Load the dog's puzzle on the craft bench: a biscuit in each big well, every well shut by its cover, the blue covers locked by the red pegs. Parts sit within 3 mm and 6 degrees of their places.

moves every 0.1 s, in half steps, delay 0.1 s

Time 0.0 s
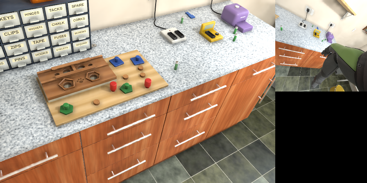C546 R672642443500600500489500599096t515488623i521606624m504606625r487607622e707528420

hold
B501500503
B504500510
B507500520
R497500504 B511500531
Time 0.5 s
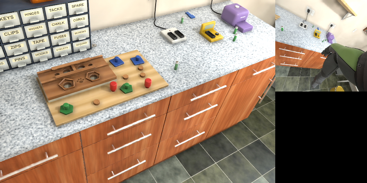C546 R669642445500600500487500599096t515488623i521606624m504606625r487607622e704528424

B514501541
B518501551
B521501558
R496500501 B524501565
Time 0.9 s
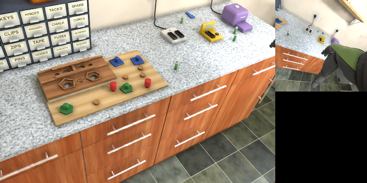C546 R655642456500600500475500597096t515488623i521606624m504606625r487607622e695528436

B526502572
B527502577
B529502580
B530502582
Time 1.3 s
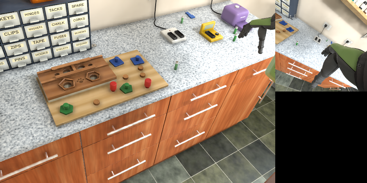C546 R626642470500600500456500590096t515488623i521606624m504606625r487607622e669528458

B531502585
B530503585
B530503583
B529502580
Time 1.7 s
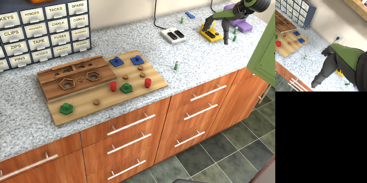C546 R590642479500600500435500576096t515488623i521606624m504606625r487607622e635528478

B528502574
B525502571
B523502565
B521502557
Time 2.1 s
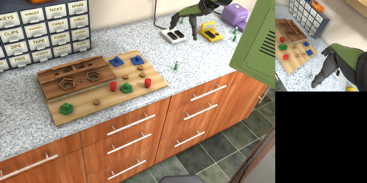C546 R557642480500600500420500560096t515488623i521606624m504606625r487607622e600528489

B518501549
B515501540
B511501531
R504498499 B508501521
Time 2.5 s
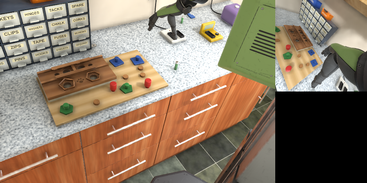C546 R536642476500600500413500549096t515488623i521606624m504606625r487607622e577528491

B503501511
R506500501
hold
hold
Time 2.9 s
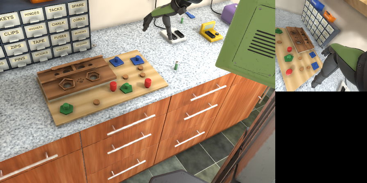C546 R533643475500600500412500547096t515488623i521606624m504606625r487607622e571528491

hold
hold
B500500500
Ri499500500m500490500r500497501
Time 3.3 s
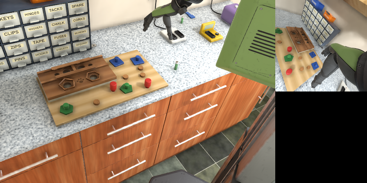C546 R533643475500600500412500547096t515488623i521606624m504606625r487607622e571529492

Ri497500500m500466493r500476499
Ri495500500m501445471r501442481
Ri495500500m502451457r502440455
Rm502474462r503463450
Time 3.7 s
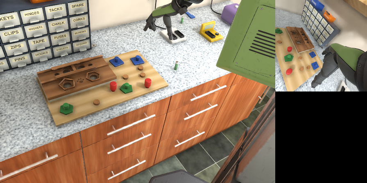C546 R533642475500600500412500547079t515488623i517605624m505559607r487562613e571529492

Rm501492480
Rm500498493r501500486
Rm500500495r500500494
hold
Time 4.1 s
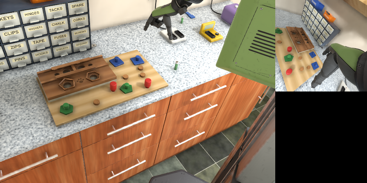C546 R533643475500600500412500547072t515488623i515605624m506543578r490540568e571529492

hold
hold
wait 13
R504502503494502501500t500502500i500496501
R507502507487504502500t500510502i500484502
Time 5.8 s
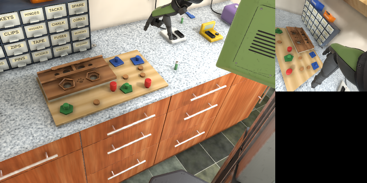C546 R533643475500600500412500547072t515488623i515605624m506544575r490540566e571529492

R511502516479506506500t500513501i500483501
R515504521471506513500t500515500i500487500
R514504523468506519500t500511500i500489500
R510502522471506525500t500512500i500487500
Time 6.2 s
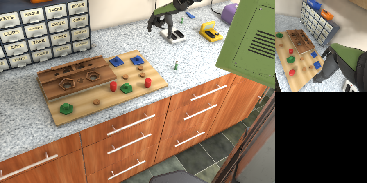C546 R534643477495599486413503550050t515501624i515588625m506544575r490540566e590534499

R506502521474508530500t500514500i500489500
R502504521478510533500t500512499i501491499m500500499r500501499
R500506522482512533500t500501500i500498500r500501500
R500510524486514534500t500502500
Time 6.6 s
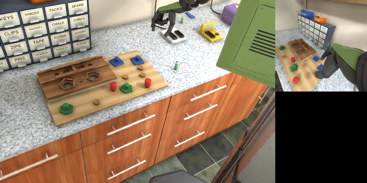C546 R535644481475592468416496554028t515517624i515574625m506544574r490540566e622554502

R502518525490518535500t500507499i500492499
R500526522490522533500t502525495i503476494m500500497r500500497
R498534520492526531500t500503500i500497500m500500501r500499500
R495542517493530527500t500493502i499510502m500500501
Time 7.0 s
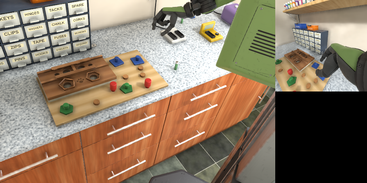C546 R534646486450580465426482565014t516526623i516564624m506544573r490541565e643582491

R492552509492532523500
R488564500491534519500t499494501
R482576487487536514500
R472584473484536507500
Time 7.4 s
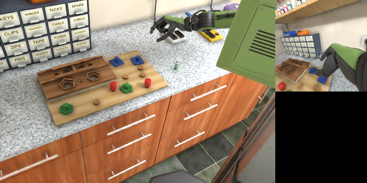C546 R532656489431568475446475580024t515520625i515574626m506544574r490540566e649613470

R463588455482534501500
R458586442478528496500
R457576435475522493500
R459562436477516492500
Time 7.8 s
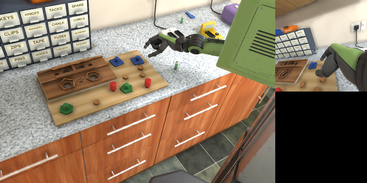C546 R525674481424563484467485593025t515519625i515574626m506544574r490540566e638637440

R469544448483510493500
R480528462489504496500
R492514478492502497500
R498504489
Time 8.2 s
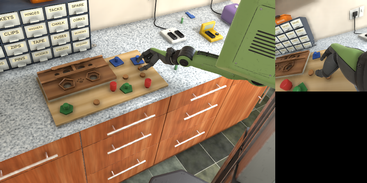C546 R518684471426564482475498597025t515519625i515574626m506544574r490540566e627645425

hold
R500502498
hold
hold
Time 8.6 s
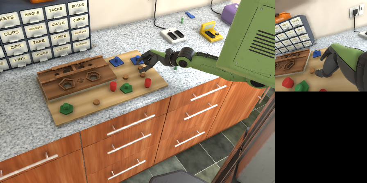C546 R518685469426564481475500597025t515519625i515574626m506544574r490540566e626645423

hold
R486502498
R471506493
R453516490
R445526488500498500500
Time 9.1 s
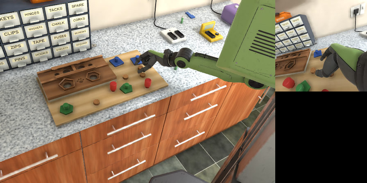C546 R515685469426564481475500597025t515519625i515574626m506544574r490540566e623646422

R449540489
R461550491500498500500
R477546494
R487534496
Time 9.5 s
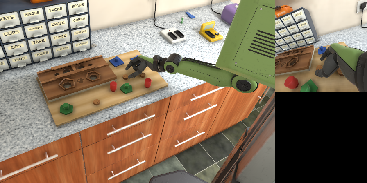C546 R505693466426564480473500596025t515519625i515574626m506544574r490540566e612648419

R494518499
R498510500500500500500
hold
hold
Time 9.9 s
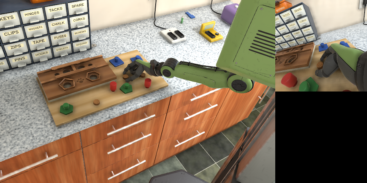C546 R503698466426564479473500596025t516520625i515574626m506544574r490540566e609649419

Rt499505500i500495500
Rt499512500i500488500
Rt499506499i500495499
Rt500511498i501490498m500500497r500501498
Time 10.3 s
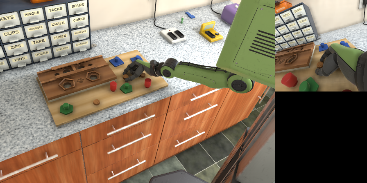C546 R503698466426564479473500596016t516526625i516568626m506544574r490540566e609649419

Rt500513497i501487497r500500497
Rm500500497r500500497
Ri501490497m500500497r500500497
Ri501490497m500500497r500500497
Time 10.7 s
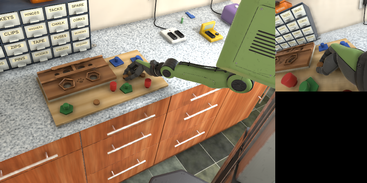C546 R503698466426564479473500596010t516530624i516564625m506544571r490540563e609649419

Rm500500497r500500497
R500500500m500500497r500501497
R500488500t499511497m500500497r500501497
R500472500t499509498i501492498m500500497r500501497
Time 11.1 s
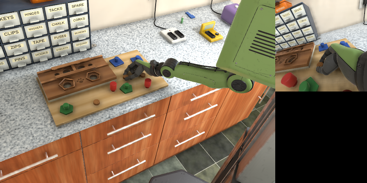C546 R503698466426564479473500596008t516531624i516563625m506544567r490541559e609649419

R491450503t500505499i501495499m500500497r500501498
R477438502502498502500t500503499i500496499m500500499r500501500
R446440505m500500501
R419450508500498502500i500496499m500500502r500500502
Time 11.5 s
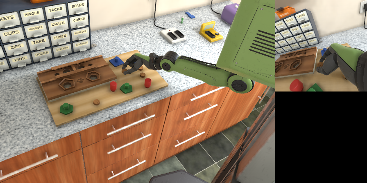C546 R500687466426564479473499596009t515531624i515564625m507544564r490542557e609649419

R399466510498496500500t501504499m500500502
R394482511498494498500
R392492513500494498500
R394496513500494498500t500506499i501495499
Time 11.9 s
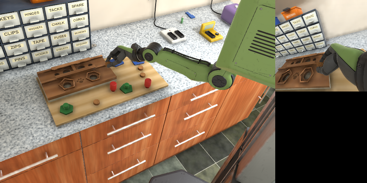C546 R480681468427564476470500595009t516530624i515564625m507544566r490542559e591649422

R392498511500492500500t500507498i501494498
R396502512500494500500t500508498i501493498m500501499r500500499
R413510511500494500500t500509498i501491498m500501498r500501498
R435516511t501509498
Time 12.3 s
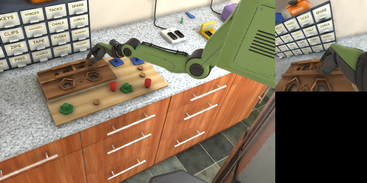C546 R458681471428564473465500594008t516531624i515564625m507544565r490542558e570643429

R464520508t501510497i502490497m500500498r500501498
R485518503t501511497i502489497
R500514502t500509498i501491498
R502508500t500505499i500494499
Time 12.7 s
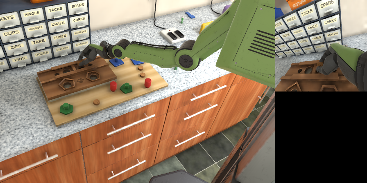C546 R451685472428564472464500593008t516532624i516563625m507545563r490543556e560638433

Rt500504499i500496499m500500501r500499501
Ri501495499m500500502r500499502
Rm500500503r500499503
hold
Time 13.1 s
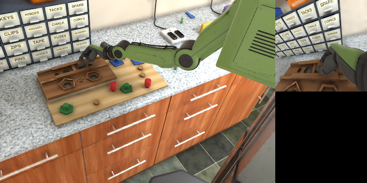C546 R451686472428564472464500593008t516531624i515564625m507544564r490542557e559637433

hold
R500504502
R500508502
R500508502
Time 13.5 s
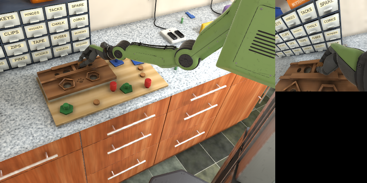C546 R451687472428564472464500593009t516531624i516564626m507545566r490542559e559637433

R502506500t501504499i500496499m500500501
Rt500501500i500499500m500500501
Rt500499500i500501500m500500499
R500500500t500498500i500502500m500500499
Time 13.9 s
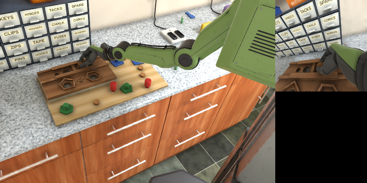C546 R451688472428564472464500593010t516530624i515564626m507544567r490542559e559637434

Rt500497500i500503500
Rt500496500i500504500
Rt500494500i500508500m500499503r500499503
Ri500509500m500499505r500499505
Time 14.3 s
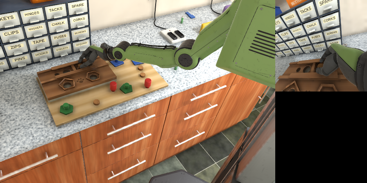C546 R451688472428564472464500593014t516527624i516566625m507544566r490542559e559637434

Rt499495500i499509500m499500506r500499505
Rt499496500m499500505r500499504
Rt498494500i499505500m500500504
R504492501t498494500m500500502
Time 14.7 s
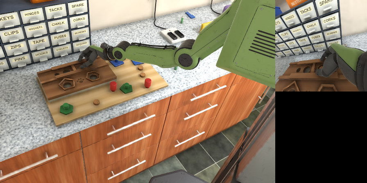C546 R451687472428564472464500593023t516522624i515575625m506544572r490540565e559637434

R509482504m500500501
R528468505500502500500t500499500i500499500
R550462505502504500500t500502500i500497500
R579470504500506500500
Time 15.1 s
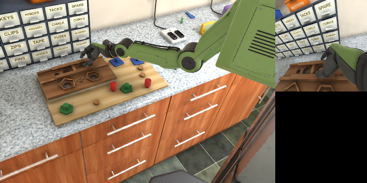C546 R455683473428564473465500594029t514517624i515577625m506543574r490540566e563639433

R597478505500508500500t500502500i500498500
R607490503500508498500
R609496503500508498500i500499500
R609500501500508498500
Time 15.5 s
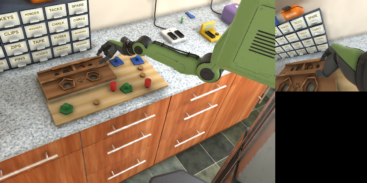C546 R475679474428565477470500595025t515519624i515575625m506543574r490540566e581646428

R607500503500508500500
R595500503500506500500
R577500502500504500500
R549500501500502500500
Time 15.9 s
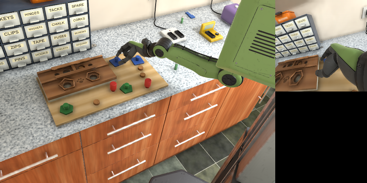C546 R496679475427566481475500597025t515519624i515575625m506543574r490540566e602649427

R524502500
R508502501
R500500500500500500500
hold
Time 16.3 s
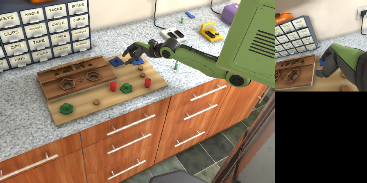C546 R501679475427566482476500597025t515519624i515575625m506543574r490540566e609648427

hold
R500500500
B500500504
B500500512
B500500523
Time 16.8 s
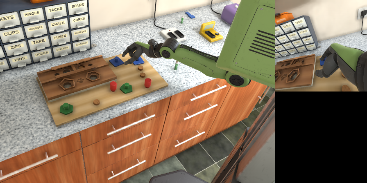C546 R501679475427566481475500597025t515519624i515575625m506543574r490540566e609648427

R498500498 B500500532
B500500541
B500500549
B500500557
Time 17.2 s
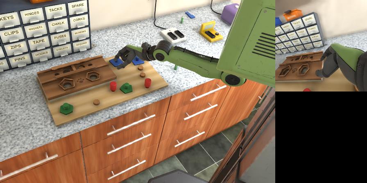C546 R491679464429566474466500594025t515519624i515575625m506543574r490540566e604648427

R498500500 B500500563
B500500569
R498500498 B500500574
B500500579
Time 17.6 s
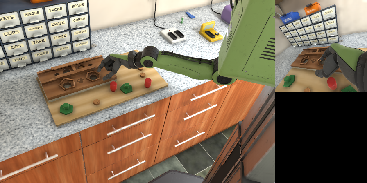C546 R476679443435566462449500586025t515519624i515575625m506543574r490540566e594648428

B500500582
B500500585
B500500587
B500500587
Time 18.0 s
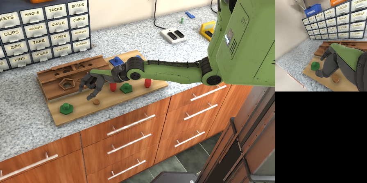C546 R463679413446566447430500572025t515519624i515575625m506543574r490540566e582648426

B500500586
B500500584
B500500581
B500500578
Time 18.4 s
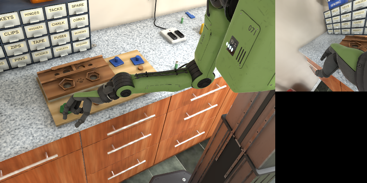C546 R457679375462566435413500550025t515519624i515575625m506543574r490540566e567648419

B500500572
B500500567
B500500561
B500500553
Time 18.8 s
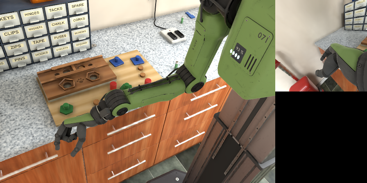C546 R459679351475566429406500534025t515519624i515575625m506543574r490540566e560648414

B500500545
R500500502 B500500536
B500500528
B500500519
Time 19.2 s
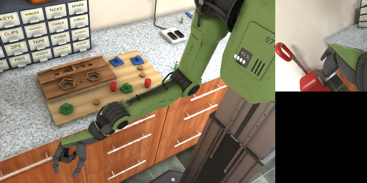C546 R463679334483566426402500522025t515519624i515575625m506543574r490540566e555648409

B500500510
R502500502
hold
hold
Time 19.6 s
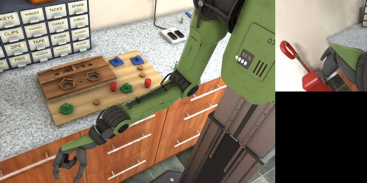C546 R464679331485566426402500520025t515519624i515575625m506543574r490540566e554648408

hold
hold
B500500498
B500500486
B500500468
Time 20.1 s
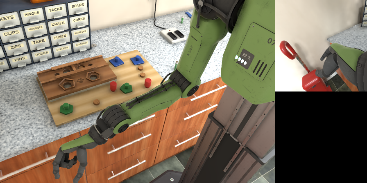C546 R464679332485566426402500520025t515519624i515575625m506543574r490540566e554648408

R499500504 B500500454
B500500453
B500500464
B500500482
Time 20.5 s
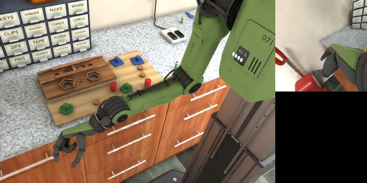C546 R460679347477566428405500530025t515519624i515575625m506543574r490540566e558648413

R501500494
hold
hold
hold
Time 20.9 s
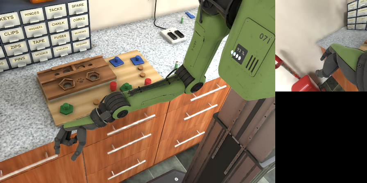C546 R460679350475566429406500533025t515519624i515575625m506543574r490540566e559648414

hold
R501502514500502500500
R501504531500504500500
R502508557500506500500
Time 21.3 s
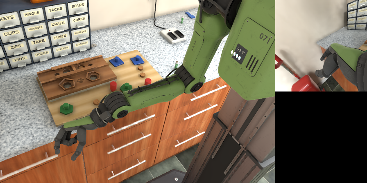C546 R460679351475566429406500534025t515519624i515575625m506543574r490540566e559648415

R502512582500506500500
R500514600502506500500
R499514608502506500500
R499514609
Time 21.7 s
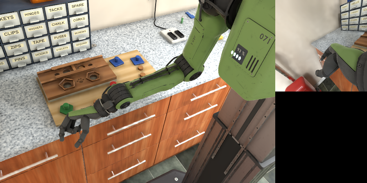C546 R460682366472566430407500537025t515519624i515575625m506543574r490540566e559645429

R499514609502500500500
R499514609504498501500
R497514609504496499500
R497516607505496497500
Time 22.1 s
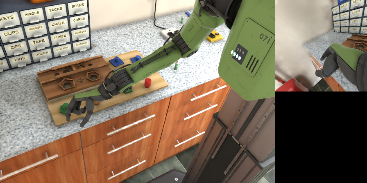C546 R460684389471567432407499538025t515519624i515575625m506543574r490540566e557634451

R497514605505494497500
R499514597502492498500
R499512585502492498500
R499510563502494498500
